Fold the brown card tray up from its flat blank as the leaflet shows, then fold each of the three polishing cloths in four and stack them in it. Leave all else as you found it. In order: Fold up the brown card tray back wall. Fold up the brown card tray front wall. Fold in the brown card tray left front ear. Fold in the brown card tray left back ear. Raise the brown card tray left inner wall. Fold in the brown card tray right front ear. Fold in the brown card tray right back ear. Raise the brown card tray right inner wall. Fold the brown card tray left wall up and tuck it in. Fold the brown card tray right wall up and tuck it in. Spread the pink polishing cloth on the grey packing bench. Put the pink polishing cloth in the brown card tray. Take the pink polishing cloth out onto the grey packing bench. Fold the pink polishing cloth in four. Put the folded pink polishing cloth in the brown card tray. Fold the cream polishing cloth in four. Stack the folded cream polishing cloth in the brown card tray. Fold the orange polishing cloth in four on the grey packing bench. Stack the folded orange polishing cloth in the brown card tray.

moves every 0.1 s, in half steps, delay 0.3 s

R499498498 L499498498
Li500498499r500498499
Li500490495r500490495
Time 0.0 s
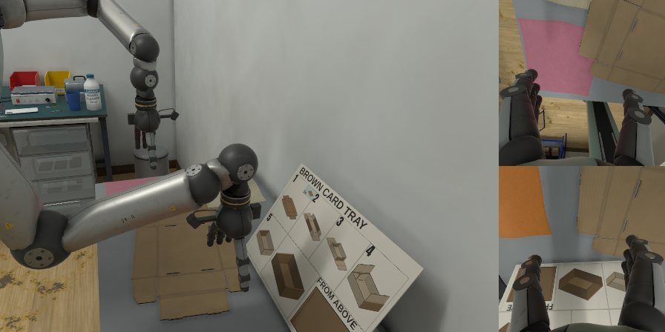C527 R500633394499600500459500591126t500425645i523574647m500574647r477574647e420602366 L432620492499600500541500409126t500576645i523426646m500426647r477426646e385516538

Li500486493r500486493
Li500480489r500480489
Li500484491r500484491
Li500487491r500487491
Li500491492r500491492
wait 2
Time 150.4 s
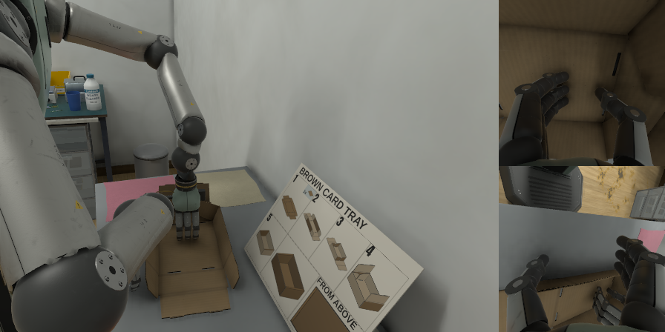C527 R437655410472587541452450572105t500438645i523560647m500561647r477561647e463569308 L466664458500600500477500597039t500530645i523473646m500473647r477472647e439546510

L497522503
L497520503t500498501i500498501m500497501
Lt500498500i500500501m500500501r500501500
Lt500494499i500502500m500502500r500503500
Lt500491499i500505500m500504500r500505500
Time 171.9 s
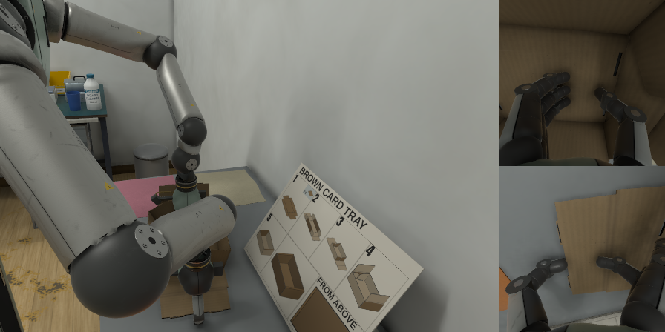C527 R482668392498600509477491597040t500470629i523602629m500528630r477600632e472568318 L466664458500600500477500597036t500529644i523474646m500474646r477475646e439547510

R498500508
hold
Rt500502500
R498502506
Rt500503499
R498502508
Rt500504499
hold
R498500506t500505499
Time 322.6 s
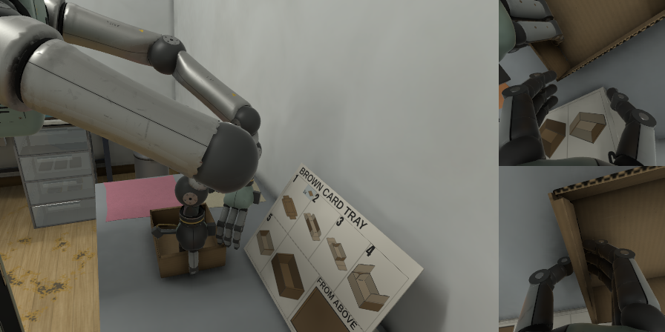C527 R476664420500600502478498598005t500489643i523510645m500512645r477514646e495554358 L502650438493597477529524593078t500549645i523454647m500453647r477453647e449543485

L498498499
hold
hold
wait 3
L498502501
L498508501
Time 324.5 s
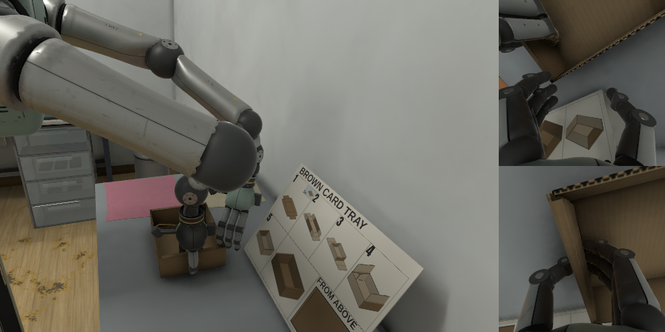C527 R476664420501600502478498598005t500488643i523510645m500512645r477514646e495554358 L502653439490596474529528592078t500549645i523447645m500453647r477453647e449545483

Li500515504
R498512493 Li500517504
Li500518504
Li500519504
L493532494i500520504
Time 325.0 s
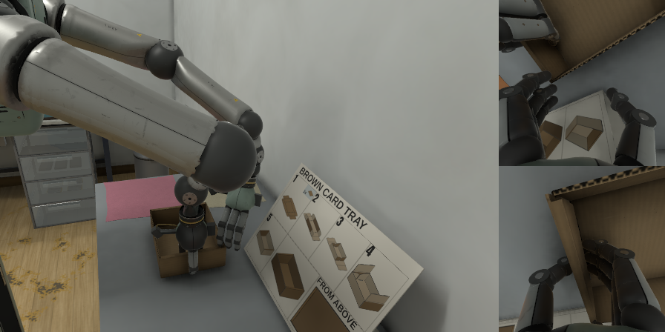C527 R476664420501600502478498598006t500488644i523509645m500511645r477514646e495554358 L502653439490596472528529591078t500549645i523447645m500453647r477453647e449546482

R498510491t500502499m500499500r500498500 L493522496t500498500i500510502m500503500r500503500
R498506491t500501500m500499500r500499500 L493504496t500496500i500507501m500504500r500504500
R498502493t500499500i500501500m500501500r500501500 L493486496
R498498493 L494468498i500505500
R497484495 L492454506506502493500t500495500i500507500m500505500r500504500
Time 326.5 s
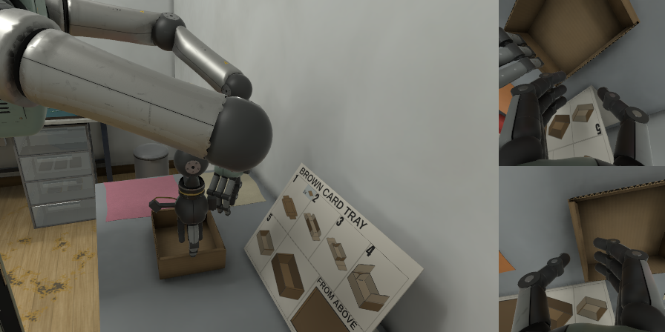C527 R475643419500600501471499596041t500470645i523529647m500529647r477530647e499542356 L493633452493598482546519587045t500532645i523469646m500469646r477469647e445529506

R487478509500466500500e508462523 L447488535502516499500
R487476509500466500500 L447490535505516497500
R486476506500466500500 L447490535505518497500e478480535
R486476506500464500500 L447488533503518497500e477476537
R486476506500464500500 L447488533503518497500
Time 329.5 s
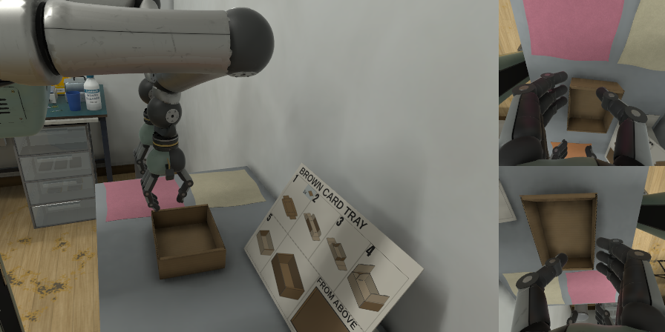C527 R458624437500600500407500463044t500468645i523530647m500530647r477530646e498519385 L442625478500600500593500537044t500532645i523470646m500470647r477470647e421515537

hold
hold
hold
B500503500
B499512500
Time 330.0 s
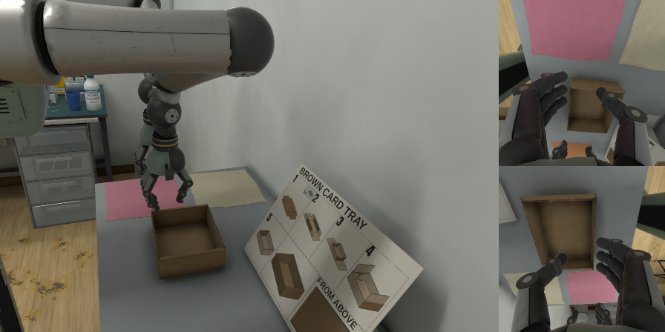C527 R458624436500600500407500464044t500468645i523530647m500530647r477530646e498519385 L441625478500600500593500537044t500532645i523470646m500470647r477470647e421516537

B497524500
B496537499
B495547499
B495555500
B494560500
B494561499
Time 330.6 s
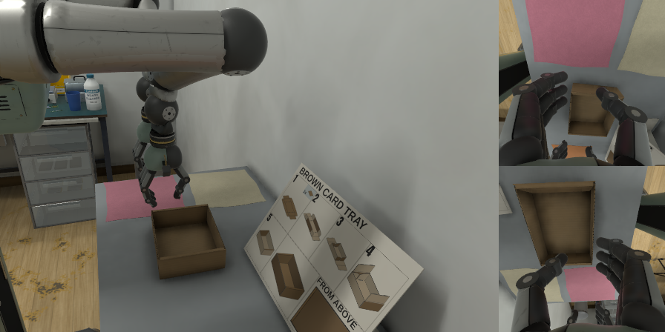C527 R452624445500600501407500464044t500468645i523530647m500530647r477530646e491519398 L436625487500600501593500537044t500532645i523470646m500470647r477470647e414516550

B494559499
B495555500
B495547500
B496539500
B497528500
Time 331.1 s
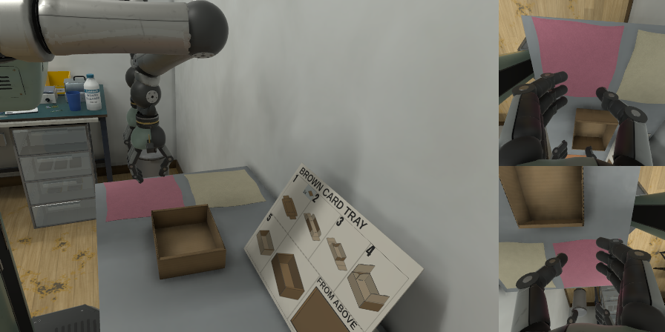C527 R434624477500600500407500464044t500468645i523530647m500530647r477530646e475519425 L418625519500600500593500537044t500532645i523470646m500470647r477470647e398516577

B499515500
hold
hold
hold
hold
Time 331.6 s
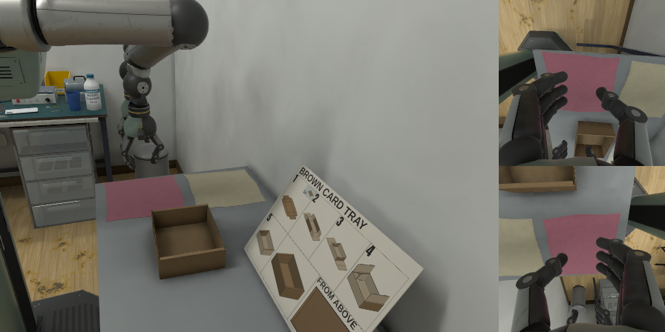C527 R428624488500600500407500464044t500468645i523530647m500530647r477530646e469519436 L412625530500600500593500537044t500532645i523470646m500470647r477470647e392516588

hold
hold
hold
hold
hold
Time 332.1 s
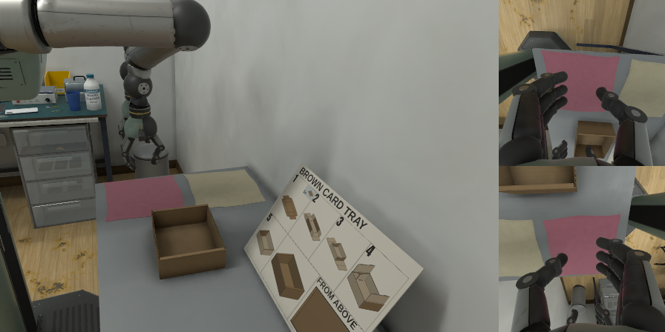C527 R428624488500600500407500464044t500468645i523530647m500530647r477530646e469519436 L412625529500600500593500536044t500532645i523470646m500470647r477470647e392516589

R499504498 L499502498
R498516499e501518498 L498516499e500518500
R498532499e501534498 L498534499e500536500
R499546498e501546498 L499546498e500548500
R501548498e501550498 L501548498e500550500
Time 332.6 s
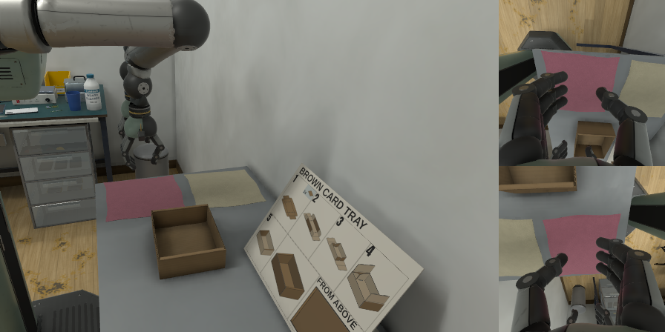C527 R428624488500600500407500464044t500468645i523530647m500530647r477530646e469520436 L412625529500600500593500536044t500532645i523470646m500470647r477470647e392517589

R499548498e500550500 L499546498e500548500
R499536498e501542498 L499536498e498540501
R498520499 L499520498
hold
hold
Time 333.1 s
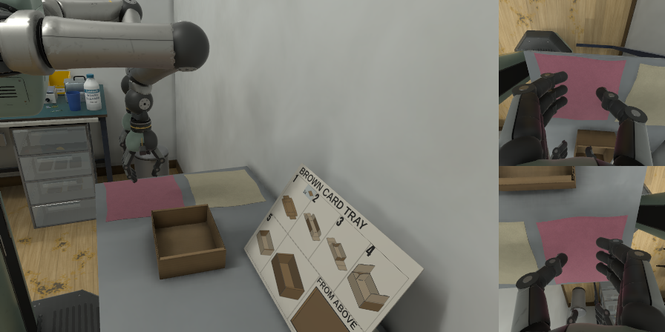C527 R428638488500600500407500464044t500468645i523530647m500530647r477530646e469533436 L412639529500600500593500536044t500532645i523470646m500470647r477470647e392530588

hold
R499500498 L498500499
hold
R497512495 L499512498
R498536493 L498536493
R498554491 L499552489
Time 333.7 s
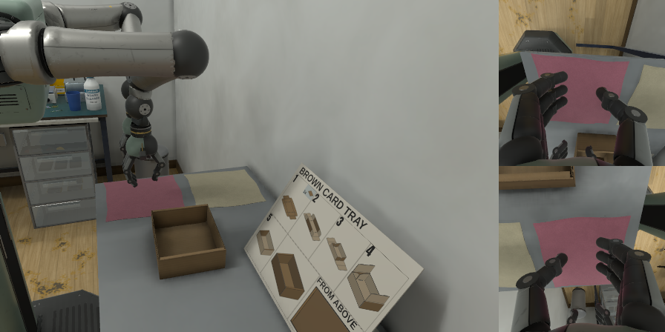C527 R428639488500600500407500464044t500468645i523530647m500530647r477530646e469534436 L412640529500600500593500536044t500532645i523470646m500470647r477470647e392531589

R500560492 L499556489
R500560492 L501556490
R498560491 L499558489
R496550493 L498548491
R497536495 L497534495
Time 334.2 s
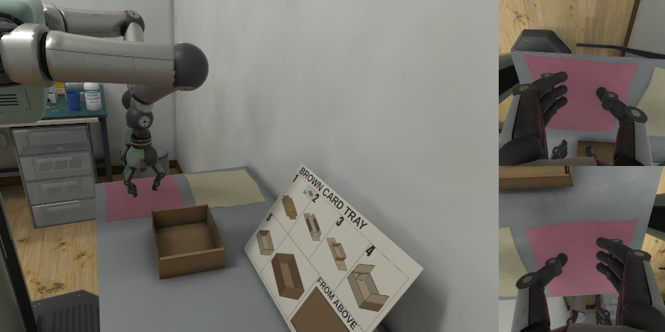C527 R428651486500600500407500464044t500468645i523530647m500530647r477530646e468544436 L412651528500600500593500537044t500532645i523470646m500470647r477470647e395541586

R498524499 L499524498498500499500
R498520499 L500522500e501512496
R499516498e498504506 L498516499
Re498498506 L499506498
hold
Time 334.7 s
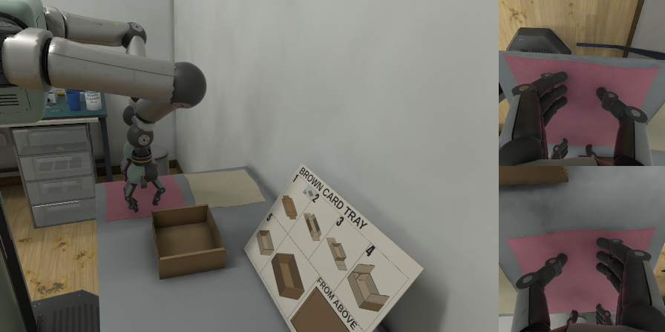C527 R428662485500600500407500464044t500468645i523530647m500530647r477530646e467551436 L412662526500600500593500536044t500532645i523470646m500470647r477470647e396547584

hold
hold
R498500499
R498502499 L498502499
R499504498 L498504499
R499504498 L499504498
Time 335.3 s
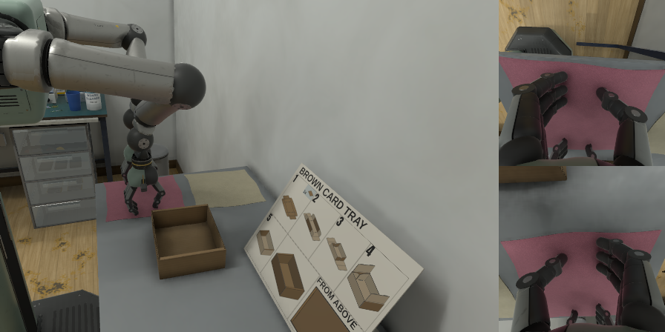C527 R428663485500600500407500464044t500468645i523530647m500530647r477530646e467551437 L412664526500600500593500536044t500532645i523470646m500470647r477470647e396548584

R501504498 L499504498
R501506498 Li500499501
Rt500501500i500499500m500499500 Lt500499500
R499504498t500507499i500496500m500496500r500497500 L501504498t500493499i500502501m500503500r500503500
Rt500513497i500493499m500493499r500494499 Lt500488497i500505499m500506499r500506499
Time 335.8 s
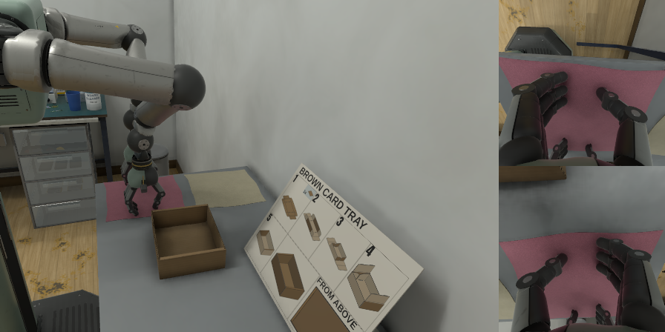C527 R428664485500600500407500464044t500468645i523530646m500530647r477530646e467551437 L412665526500600500593500536044t500532645i523470646m500470646r477470646e396548584

Rt500517495i500491498m500491498r500491498 Lt500484496i500507499m500508499r500508499
Rt500515495i500491498m500491498r500491498 Li500507499m500508499r500507499
R500502500t500495502i500501501m500501501r500501501 L500502500t500490497i500507499m500507499r500507499
Rt500492504i500502502m500501502r500501502 Lt500492498i500507499m500507499r500507499
R498502499t500491504m500503502 Lt500509503i500499502m500498501r500498501
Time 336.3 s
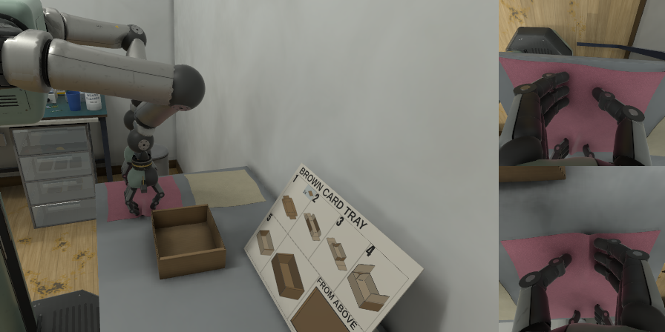C527 R428664485500600500407500464026t500480642i523524645m500524645r477524645e467551437 L412665526499600500593501536027t500521643i523475645m500475646r477475646e396549584

Rt500498502i500500502m500499501r500499501 L498502499t500509504i500498502m500498502r500499502
Rt500502499i500501500 Li500498502r500497502
Rt500509497i500497499m500497499r500497499 L498504499i500498502
Rt500515495i500494499m500493498r500494498
Rt500515495i500494499r500493498 Lt500500501i500500501m500500501r500501501
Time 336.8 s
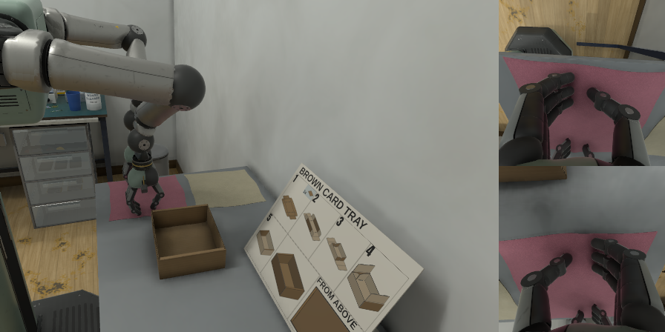C527 R428664485500600500407500464028t500476645i523522646m500522646r477522646e467551437 L412665526500600500593500536023t500521644i523480645m500480646r477480646e396549584

Ri500495499m500494499 L498504499t500496499i500501500m500501500r500502500
Rt500507498i500496499m500495499r500495499 Lt500490497i500504499m500505499r500505499
R498500499t500489505i500504503m500504503r500503503 L498498499t500486495i500506498m500507498r500507498
R498498499m500506503r500505502 L500498500i500506499
Rt500487505i500507504m500508503r500506503 Lt500491497i500505499m500506499r500505499
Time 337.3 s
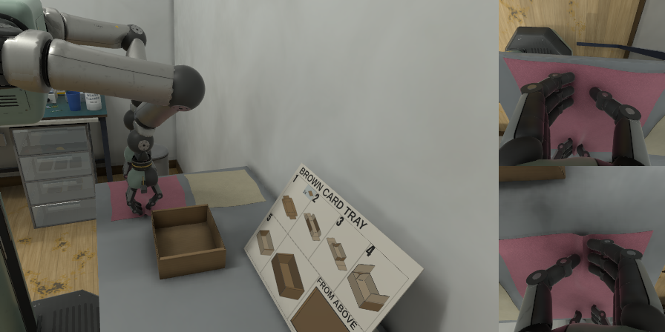C527 R428665485500600500407500464006t500491640i523516644m500515644r477515644e467552437 L412665526500600500593500536021t500520644i523481646m500481646r477481646e396549584

Rt500493502m500507502r500505502 Li500504499r500504499
Ri500505503r500504502 Lt500496500i500504500m500504500r500504500
Ri500505502r500503501 Lt500511505i500496502m500495502r500495502
Lt500515505i500492502m500491502r500492502
Rm500502501 Li500492502r500492502
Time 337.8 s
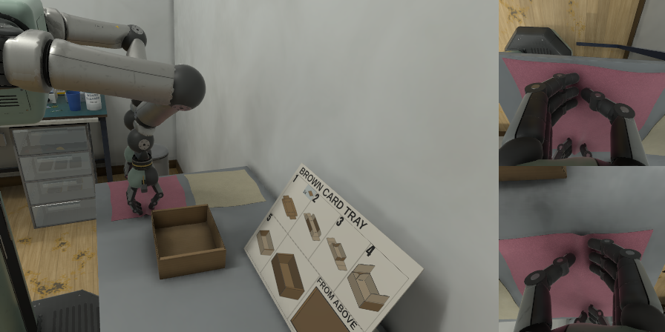C527 R428664486500600500407500464023t500480645i523518647m500520647r477519647e467551437 L412665527500600500593500536000t500506640i523489644m500489644r477489644e396549584

Ri500505501 Lm500495501
Rm500501501 Lt500504501i500496501
Ri500505501r500501500 Li500497501
Li500497501r500499500
R497502497m500501500 L499498498
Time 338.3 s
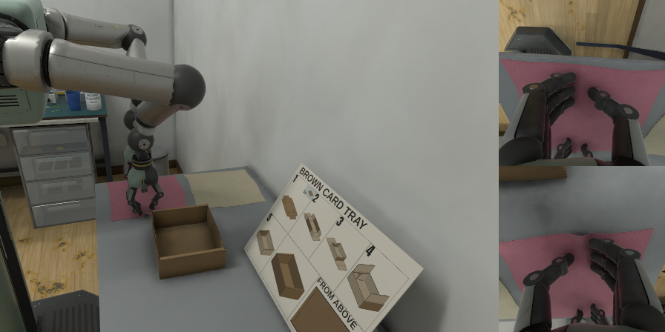C527 R428664486500600500407500464024t500479645i523519647m500521647r477520647e467551437 L412665527500600500593500536020t500520644i523482646m500482646r477482646e396548584

R499494498 L499490498
R499488498500500500500t500498500i500506501m500503500r500502500 L498486499t500503500i500495501m500497500r500497500
R501490498t500494500i500506499m500505499r500505499 L500490500t500506500i500494500m500494500r500494500
Rt500491500i500506499m500508499r500508499 Lt500510500i500492500m500491500r500491500
R502498501t500489500i500507499m500510500r500510500 L501498498499500502500t500512500i500491499m500489500r500489500
Rt500488500i500509500m500511500r500511500 L502498499t500512500i500489500m500488500r500488500
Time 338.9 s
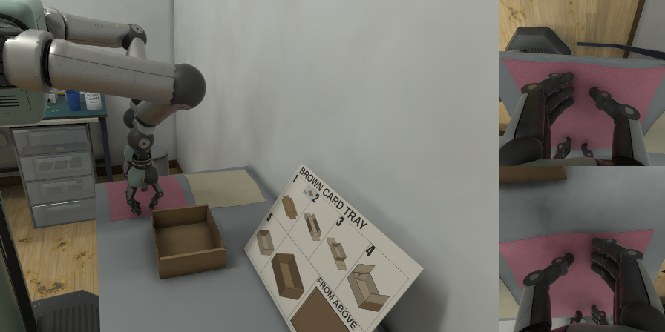C527 R428663485500600500407500464028t500477645i523525648m500523647r477522647e467550437 L412663527500600500593500536025t500522645i523477647m500479647r477479647e396547585

R502498501499500502500t500487500i500511500m500511500r500512500 Lt500513500i500488500m500488500r500488500
R502498501t500487500i500512500m500512500r500512500 Lt500513500i500488500m500488500r500488500
R502500501t500490500 Li500491500m500491500r500491500
R500500500 L500498500
R500500500
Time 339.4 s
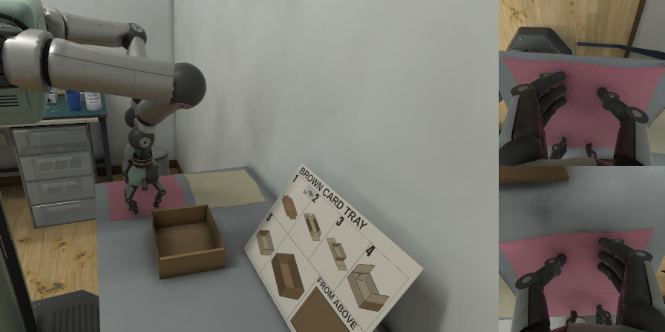C527 R429662486499600500407499464054t500464645i523536647m500536647r477536647e468550437 L413663527499600499593501536054t500536645i523464647m500465647r477465647e396547584

R502498501 L502498501499500502500
R502498501499500502500
R502498499
R502500499
L501500498
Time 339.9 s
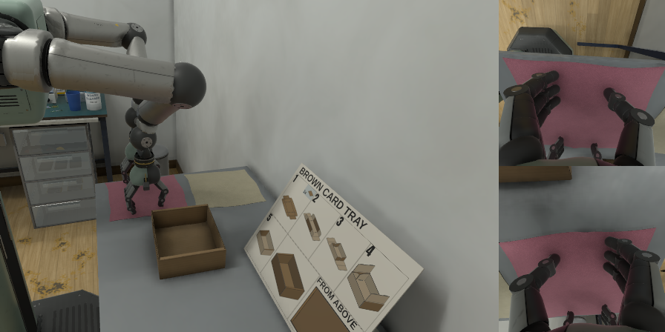C527 R430662486498600500407498464069t500456645i523543647m500543647r477542647e468550436 L413662527498600499593502536068t500544645i523457647m500458647r477458647e396547584

R500500500
R502498501 L500498500
R502498501 L500498500499500502500
R502500501
R501502498499500502500 L501502498
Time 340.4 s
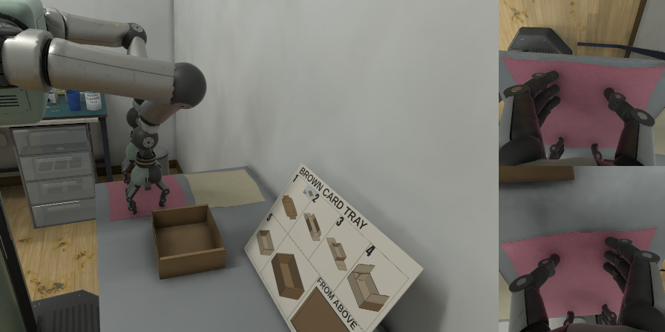C527 R430663486498600499407498464069t500456645i523543647m500543647r477542647e468550436 L414663527498600499593502536069t500544645i523457647m500458647r477458647e396547584

R499504498 L500504500
R499504498 L498504499
R498504499 L498504499
L499502498
hold
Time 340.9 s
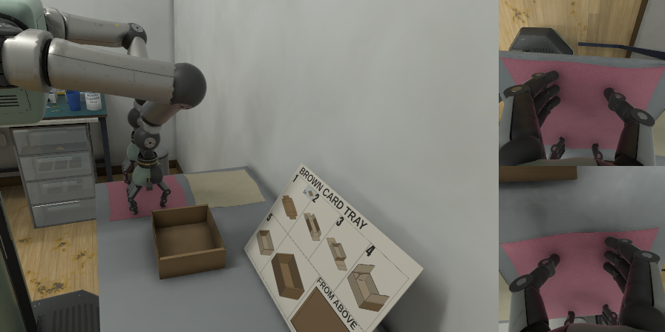C527 R431663486497600499407497464069t500456645i523543647m500543647r477542647e468550436 L414663527497600499593503536069t500544645i523457647m500458647r477458647e396547584

hold
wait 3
R499502498 L498502499
R499504498 L498504499
R499506498 L498506499
R498506499 L499504498
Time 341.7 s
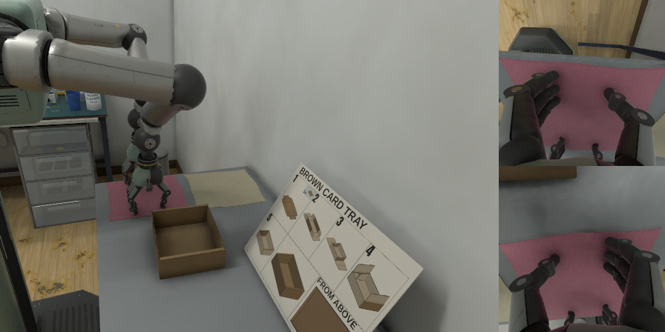C527 R431664486497600499407497464069t500456645i523543647m500543647r477542647e468551436 L414664527497600499593503536069t500544645i523457647m500458647r477458647e396548584

L499506498
hold
hold
hold
Lt500501500
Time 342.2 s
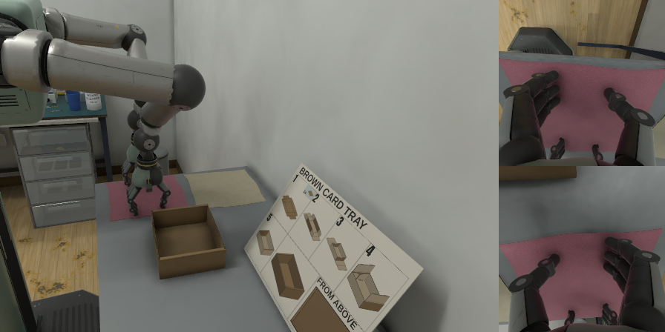C527 R431664486498600499407498464069t500456645i523543647m500543647r477542647e467551436 L414665527498600499593503536069t500544645i523457647m500458647r477458647e397548584

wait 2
Rt500499501
R499504498500498500500 L498504499500500500500t500502501
hold
R498504499500500500500t500498500i500500499
Rt500502500i500498500m500498500r500498500 Lt500498500i500502500m500502500r500502500
Rt500504500i500495500m500495500r500495500 Lt500495500i500505500m500505500r500505500
Ri500495500
Rt500505500i500495500m500495500r500495500 L498502499t500495500i500505500m500505500r500505500
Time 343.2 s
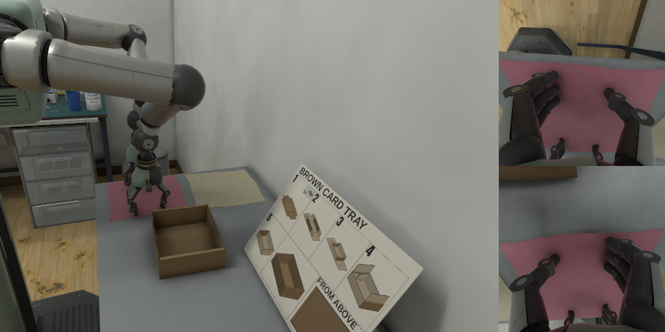C527 R431664486499600499407499464069t500456645i523543646m500543647r477542647e467551437 L414665527498600500593502536069t500544645i523457647m500458647r477458647e397548584

R499506498t500505500i500495500m500495500r500495500 Lt500495500i500505500m500505500r500505500
Ri500495500m500495500r500495500 L498504499t500495500i500505500m500505500r500505500
R497504497t500505500i500495500m500495500r500495500 Lt500495500i500505500m500505500r500505500
Rt500505500i500495500m500495500r500495500 L496504499500500500500t500495500i500505500m500505500r500505500
Rt500505500i500495500m500495500r500495500 Lt500495500i500505500m500505500r500505500
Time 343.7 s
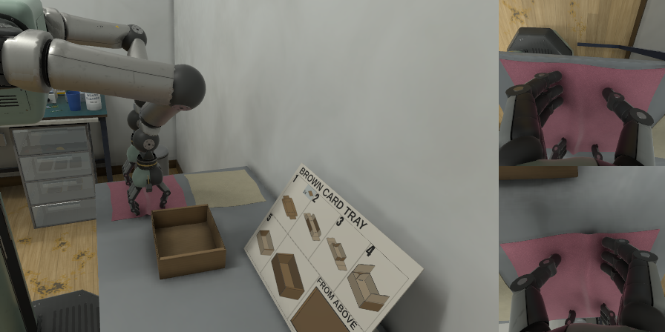C527 R431664487498600500407498463060t500459645i523536646m500536647r477536647e467551436 L414665527498600499593502536058t500541645i523463646m500465647r477465647e397548584

Rt500505500i500495500m500495500r500495500 L498504499t500495500i500505500m500505500r500505500
Rt500505500i500495500m500495500r500495500 Lt500495500i500505500m500505500r500505500
R499506498t500505500i500495500m500495500r500495500 Lt500495500i500505500m500505500r500505500
Rt500505500i500496500m500495500r500495500 Lt500495500i500504500m500505500r500505500
Rt500505500i500496500m500495500r500495500 Lt500495500i500504500m500505500r500505500
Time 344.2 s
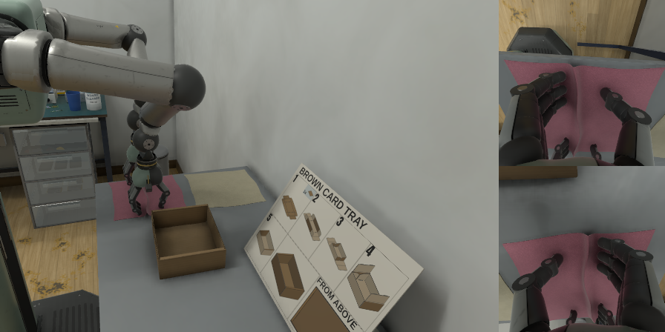C527 R431664487498600500407498463051t500462645i523531646m500531647r477530647e467551436 L414665527498600499593502536050t500538645i523469646m500470647r477470647e397548584

R497504497t500505500i500496500m500495500r500495500 Lt500495500i500504500m500505500r500505500
Rt500505500i500496500m500495500r500495500 Lt500495500i500504500m500505500r500505500
Rt500505500i500496500m500495500r500495500 L496506499t500495500i500504500m500505500r500505500
R497506497t500505500i500496500m500495500r500495500 Lt500495500i500504500m500505500r500505500
Rt500506500i500496501m500495500r500495500 L496504499t500495500i500504501m500505500r500505500
